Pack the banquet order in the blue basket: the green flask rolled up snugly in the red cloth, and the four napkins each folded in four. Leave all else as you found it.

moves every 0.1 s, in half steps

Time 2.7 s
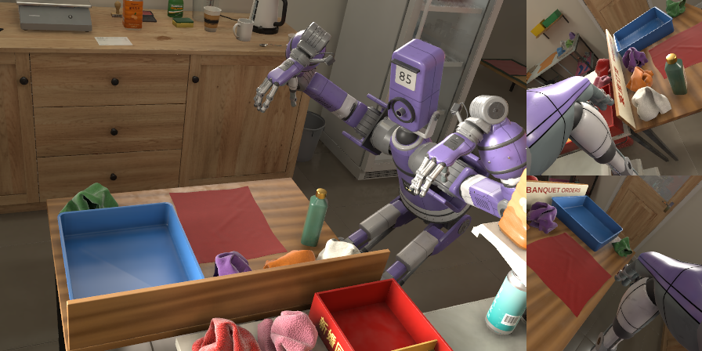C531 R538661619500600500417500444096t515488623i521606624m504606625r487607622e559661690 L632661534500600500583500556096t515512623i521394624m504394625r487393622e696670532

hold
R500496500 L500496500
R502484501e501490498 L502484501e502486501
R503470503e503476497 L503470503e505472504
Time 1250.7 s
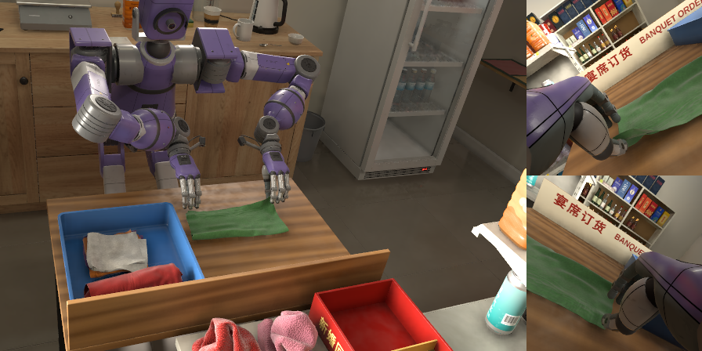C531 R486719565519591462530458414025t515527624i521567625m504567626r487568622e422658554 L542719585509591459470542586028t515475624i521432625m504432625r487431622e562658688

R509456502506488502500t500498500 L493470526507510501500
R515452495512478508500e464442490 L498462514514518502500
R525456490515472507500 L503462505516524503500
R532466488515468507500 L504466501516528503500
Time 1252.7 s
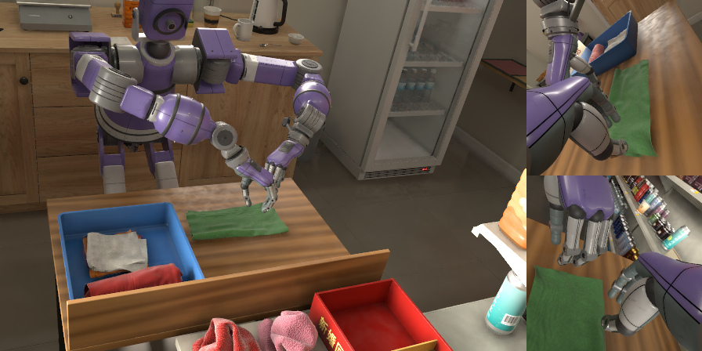C531 R531708557507599492600493493027t515525624i521568625m504568626r487569622e431639559 L542709584499599484569512572028t515475624i521432625m504432625r487431622e564658681

R550518501495468506500 L501514490501536496500e507504461
R550524501495468506500e548574518 L499518489501536496500e504508456
R550528501495468503500e551580526 L501518487501536496500
R550534501495468503500e561576540 L499526489502536494500
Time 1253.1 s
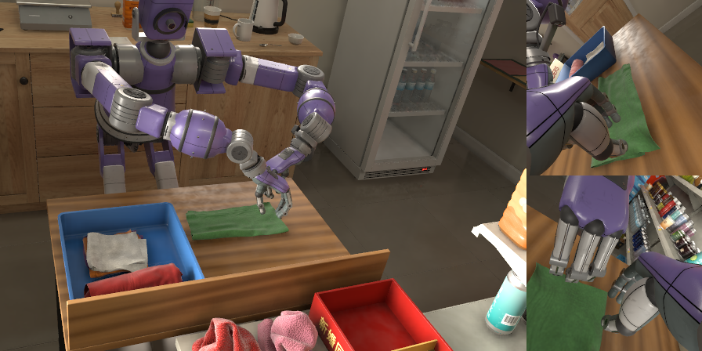C531 R542713557505599490599496516027t515525624i521568625m504568626r487569622e441653563 L542712581499599486585509551028t515475624i521432625m504432625r487431622e565660672

R551536502495468506500 L499526489501536493500
R546532505495470506500 L499524489502534494500
R527522505496480502500 L499514492501522496500
R508510499497492500500 L500506497
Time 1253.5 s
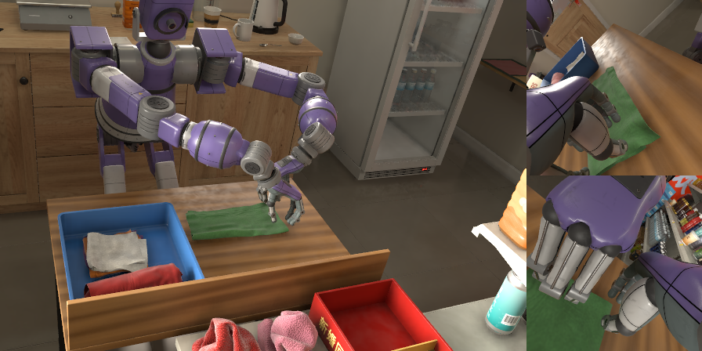C531 R549719558504599489594500533027t515525624i521568625m504568626r487569622e455663575 L542717580499599487594505534028t515475624i521432625m504432625r487431622e565663664

R500500494 L499500502500500500500
hold
hold
L501500498
hold
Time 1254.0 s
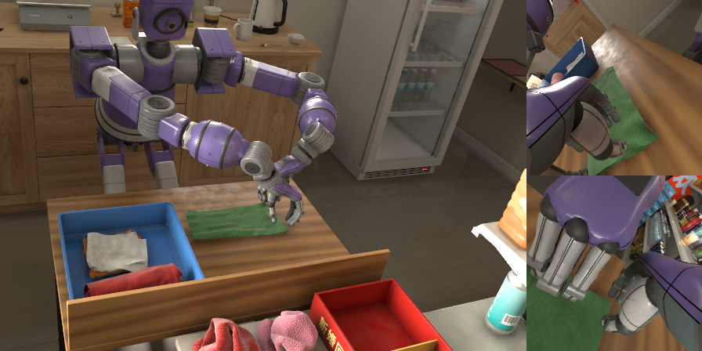C531 R549718558504599489594500533027t515525624i521568625m504568626r487569622e456663576 L542716580499599487594505534028t515475624i521432625m504432625r487431622e565663664

R500504497 L500506497
R501512498 L502520494501500498500
R501520498502500501500 L504530493
R501522498 L502530494504500498500
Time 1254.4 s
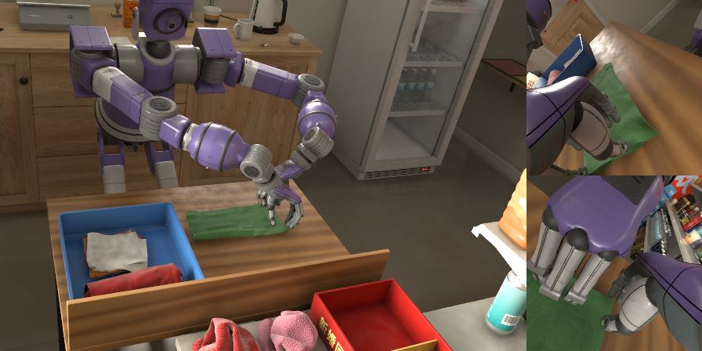C531 R549721558504599489594500533027t515525624i521568625m504568626r487569622e457664577 L542720579500599487594505534028t515475624i521432625m504432625r487431622e565665662

R501520498503500500500 L503526497
R502518501 L501522498
R500518500 L500518500
R498516499 L500516500
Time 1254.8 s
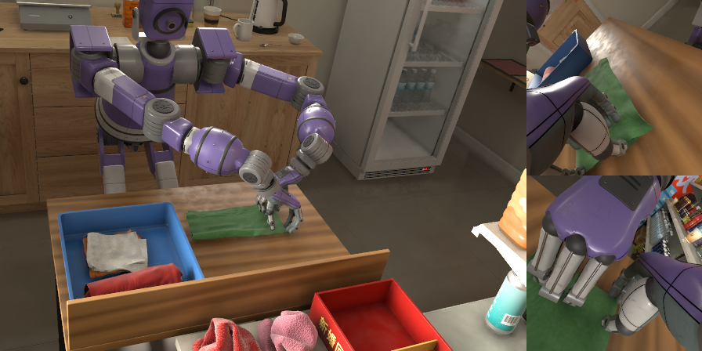C531 R549725558504599490594500533027t515525624i521568625m504568626r487569622e459666580 L542725578500599489594504534028t515475624i521432625m504432625r487431622e564666661

R500512500 L500512500
R500506500
L500504500
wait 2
Rt500505500i500496500m500494499r500494500 Lt500495500i500504500m500505500r500505500
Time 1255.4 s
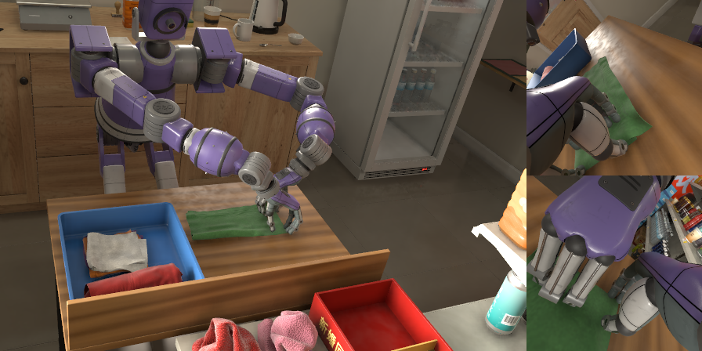C531 R549726558504599490594499533027t515525624i521568625m504568626r487569622e459667580 L542726578501599489594503534028t515475624i521432625m504432625r487431622e564667661

hold
Rt500505500i500495500m500495500r500494500 Li500505500m500505500r500505500
Rt500504500i500495500m500496500r500494500 Lt500494500i500505500m500505500r500505500
Rt500504500i500495500m500496500r500494500 Li500505500m500505500r500505500
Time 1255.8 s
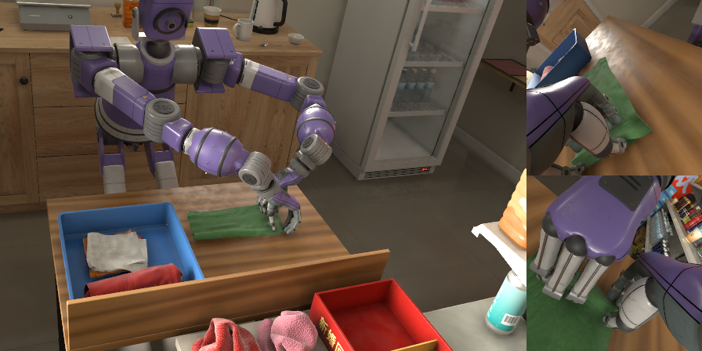C531 R549726558504599490594499533016t515531624i521563625m504561625r487561622e459667580 L542726578501599489594503534019t515472625i521437625m504438625r487437622e564667661

Rt500504500i500495500m500495500r500494500 Lt500494500i500505500m500505500r500505500
Rt500504500i500495500m500495500r500494500 Lt500493500i500505500m500505500r500505500
Rt500504500i500495500m500495500r500494500 Lt500493499i500505500m500505500r500505500
Rt500505500i500495500m500495500r500494500 Lt501492499i500506500m500505500r500505500
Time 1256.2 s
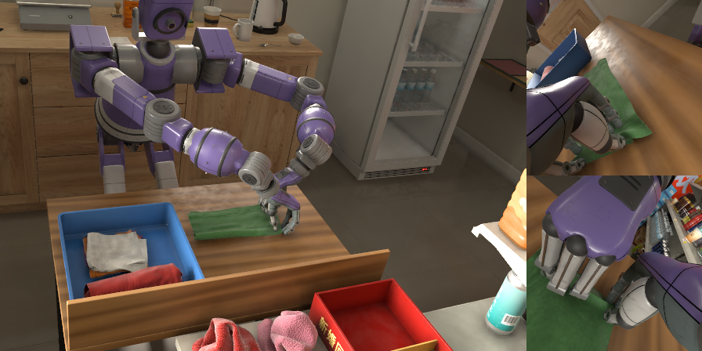C531 R549726558504599490594499533005t515535624i521557625m504555625r487553622e459667580 L542726578501599489594503534008t514467625i521443626m504445626r487444622e564667661

Rt500505500i500495500m500495500r500494499 Lt501492499i500506500m500506500r500505500
Rt500505500i500495500m500495500 Li500507500m500506500r500505500
Rt500506500i500494499m500494500r500497500 Lt500495500i500507498m500506499r500506500
R498506499t500507499i500493498 Lt500494500m500504499
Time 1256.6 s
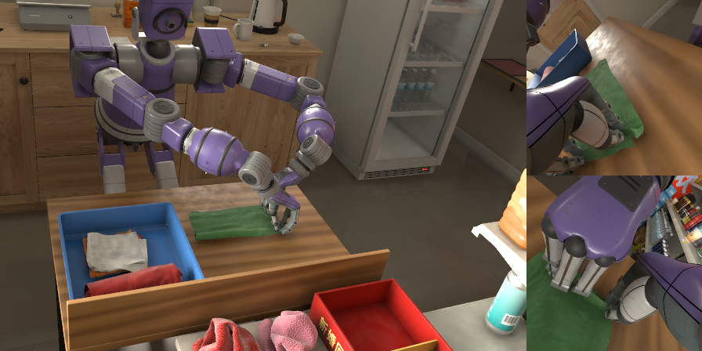C531 R549725558504599490594499533000t515538626i521553626m503550626r487548621e459667580 L542726578500599489594504534000t515462625i521449626m504450626r487450622e564667661

Rt500507498i500495499m501497499 Lt500495499m500502499
Rt501516495i499491497m501495497 Lt501488496i499508497m501505498
Rt502523492i498486495m501493496 Lt502480492i498512495m501507496
Rt502525490i498485494m501492495 Lt503475490i498514494m501508496
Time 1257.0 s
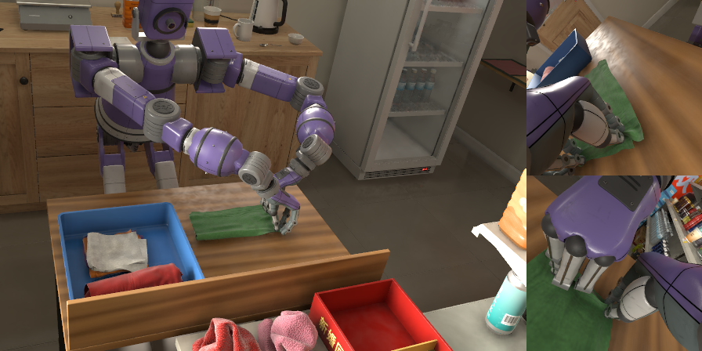C531 R549725558504599490594499533000t515539626i521552626m504549626r487547622e459667580 L542726578500599489594504534000t514462625i521451625m504452626r487453622e564667661

hold
Rt502524490m501492496
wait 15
L503502500t504479492i499511496m501504498r500498500
L503498500t503493497i501498500m500493500r500492500
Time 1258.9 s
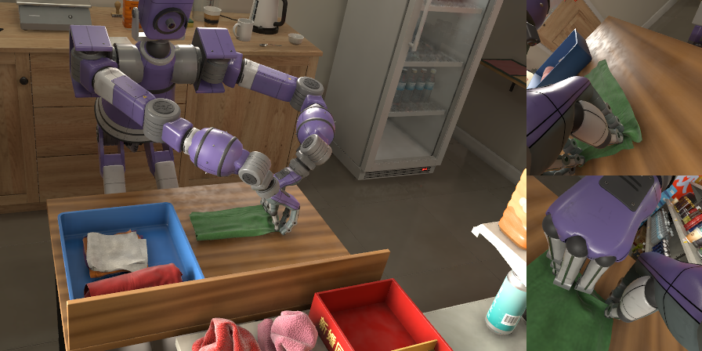C531 R549726558504599490594499533000t515539625i520553626m504549626r487547622e459667580 L542725578500599489594504534000t513461625i520450625m504452626r487452622e564667661

L503496500502500501500t502509499i501484501m500482500r500482500
L503494500t502516499i501480500m500477501r500480500
L503494500500500503500t501518500i500481499m500485500
L504494501502500504500t500509500i500491499r500492500
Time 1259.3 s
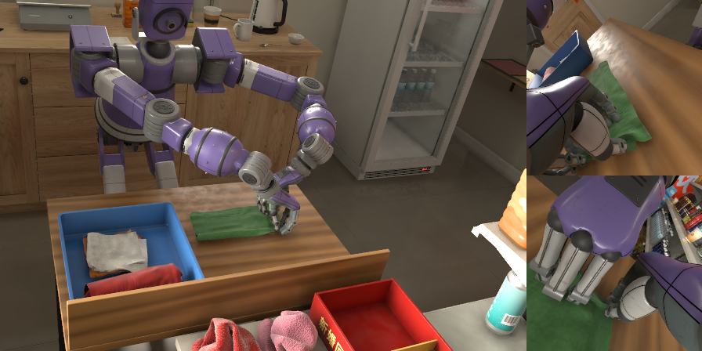C531 R549726558504599490594499533000t515540625i520553626m504549626r487547622e459667580 L543724578499599489594505534031t515476624i521430625m504430626r487431622e564667661

L506496500i500498500m500499499r500497500
L506496500502500504500
L506498500
L504498501503500503500
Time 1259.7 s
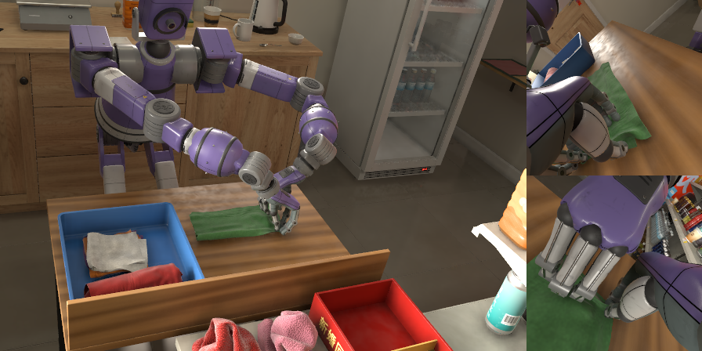C531 R549726558504599490594499533000t515539625i520552626m504549626r487547622e459667580 L544724579497599490594507534032t515477624i521430625m504430625r487429622e564667660

hold
hold
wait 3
L498504496
L497508495
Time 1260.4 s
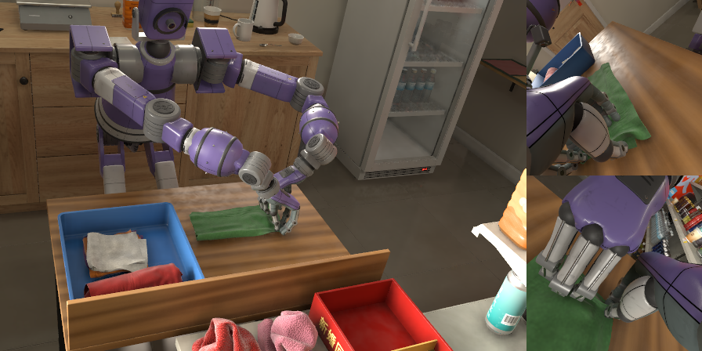C531 R549726558504599490594499533000t515539625i520553626m504549626r487547622e459667580 L544723579496600491594507534032t515477624i521430625m504430625r487429622e564667660

L497510495501500498500
L498510496
L500510497501500498500
L500512500
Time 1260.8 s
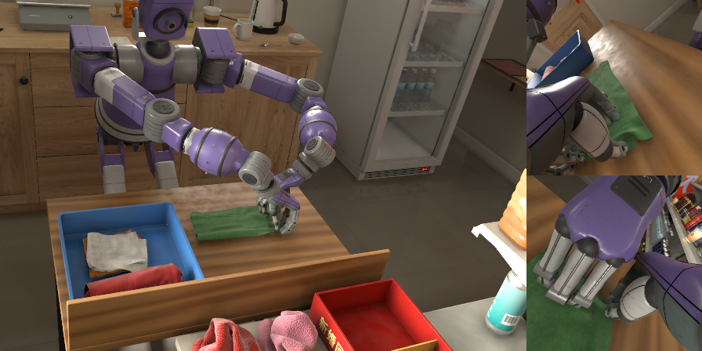C531 R549726558504599490594499533000t515540625i520553626m504549626r487547622e459667580 L543725578497600492594506534032t515477624i521430625m504430625r487429622e564668658

hold
hold
hold
Lt500496500i500505500m500505500r500506500
hold
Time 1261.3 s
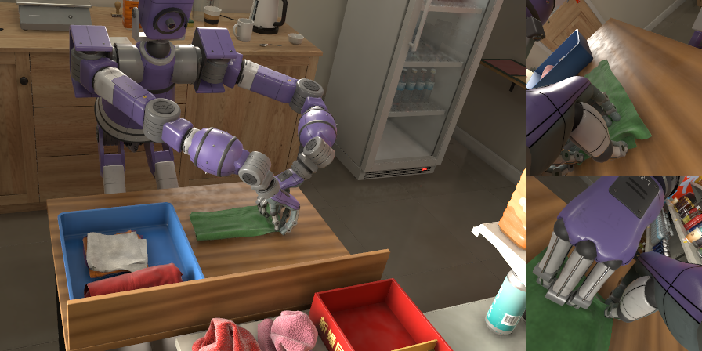C531 R549726558504599490594499533000t515540625i520553626m504549626r487547622e459667580 L543726578498600492594505535031t515477624i521431625m504431625r487430622e564668658

L502506501500500503500i500505500m500505500r500506500
Lt500496500i500505500m500505500r500506500
L500506500499502504500t500496500i500505500m500505500r500506500
L500506500499502504500t501495500i500505500m500505500r500506500
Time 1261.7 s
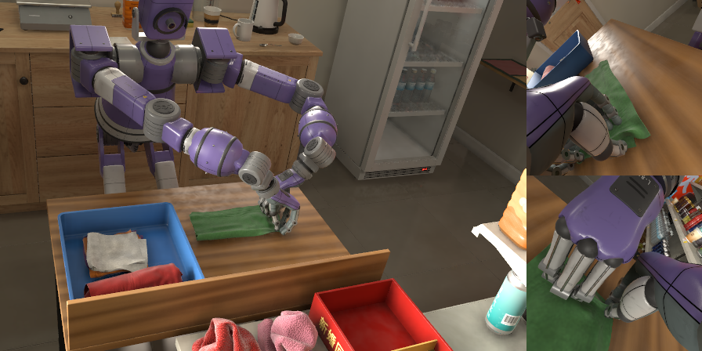C531 R549726558504599490594499533000t515540625i520553626m504549626r487547622e459667580 L543726578496600492594506534022t514475624i521438626m504438625r487439622e564668658

L500508500498500506500t501494500i500505500m500505500r500506500
L498508499499500507500t500494500i500506500m500505500r500506500
L500508500498500509500t500493500i500506500m500505500r500506500
L498508499498500509500t500493500i500506500m500505500r500506500
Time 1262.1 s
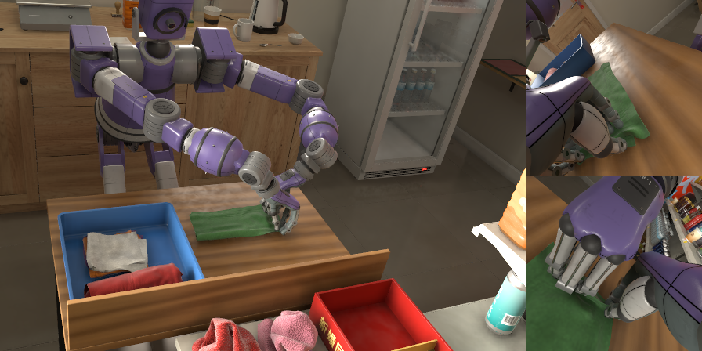C531 R549726558504599490594499533000t515540625i519553626m504549626r487547622e459667580 L543725578493599491594510534013t514472625i521445626m504444625r487446622e564668659

L500510500498500509500t501492500i500506500m500505500r500506500e500500500
L500510500496500507500t501492500i500506499m500505500r500505499
L500510500498500506500t501491499i500506498m500505500
Lt501491499m500505500
